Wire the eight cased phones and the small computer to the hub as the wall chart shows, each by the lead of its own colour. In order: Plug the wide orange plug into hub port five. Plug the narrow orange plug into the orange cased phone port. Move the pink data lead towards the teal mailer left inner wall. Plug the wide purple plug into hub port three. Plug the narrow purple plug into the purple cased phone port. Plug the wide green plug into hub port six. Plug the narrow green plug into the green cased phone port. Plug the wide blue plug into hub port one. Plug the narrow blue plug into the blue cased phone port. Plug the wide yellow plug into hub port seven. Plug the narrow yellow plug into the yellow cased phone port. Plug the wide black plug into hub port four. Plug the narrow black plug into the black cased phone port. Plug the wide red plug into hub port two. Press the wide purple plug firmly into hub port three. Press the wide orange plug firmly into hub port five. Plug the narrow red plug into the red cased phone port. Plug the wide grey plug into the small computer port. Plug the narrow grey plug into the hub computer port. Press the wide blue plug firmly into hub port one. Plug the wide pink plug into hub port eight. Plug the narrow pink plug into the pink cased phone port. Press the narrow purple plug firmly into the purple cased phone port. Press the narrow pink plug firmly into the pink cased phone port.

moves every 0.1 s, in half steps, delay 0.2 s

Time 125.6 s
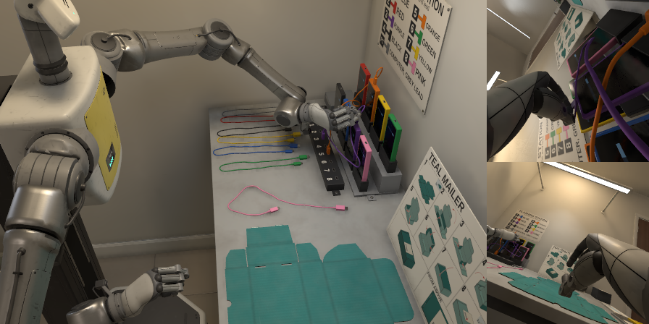C541 R455735413581544538547412502009t517533622i518568624m507547581r489544571e397689322 L578707543596475512492516598000t519453624i519443625m507452567r489453560e468667590

L489538499t506464472
L488540501t506464472
Lt506464472
L487542500t506464472
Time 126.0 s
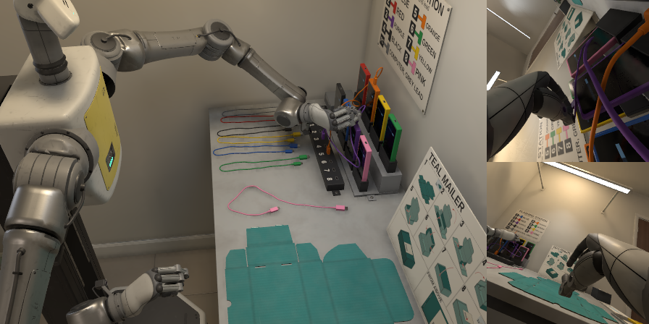C541 R455735413581544538547412502009t517533622i518568624m507547581r489544571e397689322 L578707543596475512492516598000t519453624i519443625m507452567r489453560e469667590

L486544498t506464472
Lt506464472
Lt506464472
Lt506464472
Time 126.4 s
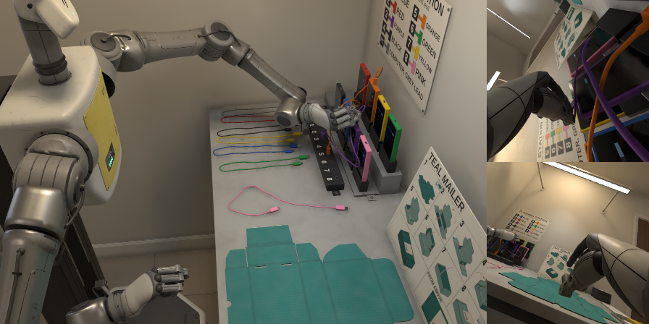C541 R455735413581544538547412502009t517533622i518568624m507547581r489544571e397689322 L578707543596474512492516598000t519453624i519443625m507452567r489453560e469667589

Lt506464472
Lt506464472
L486540498t506464472
L486532498t506464472
L486526498t506464472
L485520500t506464472
L487514500t506464472
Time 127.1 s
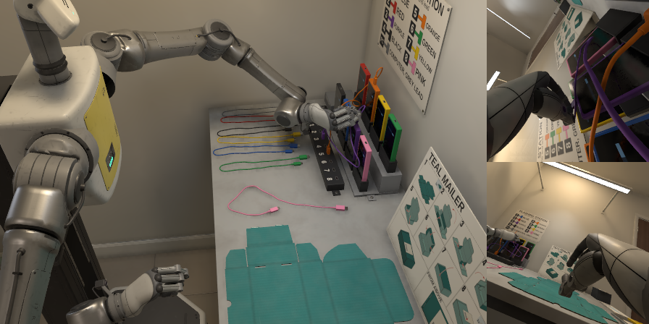C541 R455735413581544538547412502009t517533622i518568624m507547581r489544571e397689322 L578707543596475512492516598000t519453624i519443625m507452567r489453560e468667590

L487508499t506464472
L490502498t506464472
L491496500t506464472
L493492501t506464473
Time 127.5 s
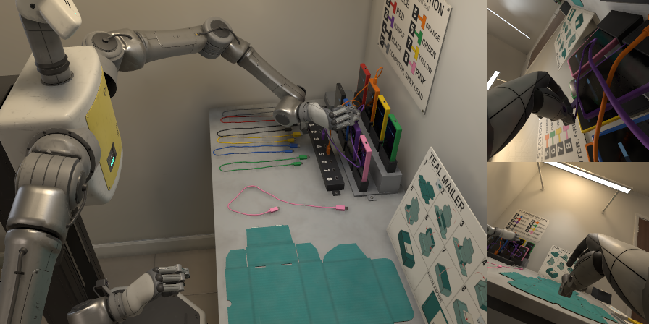C541 R456735413581544538547412502009t517533622i518568624m507547581r489544571e397689322 L578707542596476512492515598000t519453624i519443625m507452567r489453560e468666591

L494486499t506464473
L496486500t505466476i508532473
Lt504471481i507528479m500499499
Lt503476486i505524484r500500499
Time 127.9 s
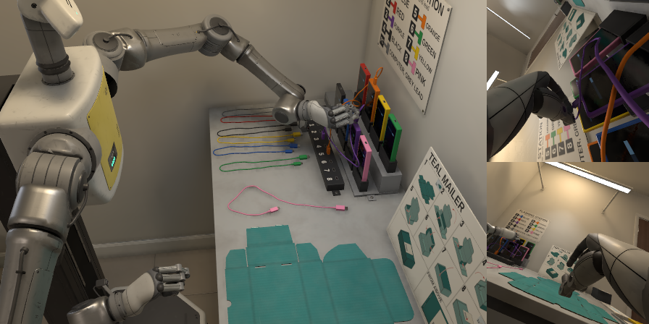C541 R456735414581544538547412502009t517533622i518568624m507547581r489544571e397689322 L577705543597477511492515599000t519453624i519443624m507452567r489453560e467664593

Lt502481489i504520488
Lt502481489
Lt502480489r500500501
Lt502480489m500500501
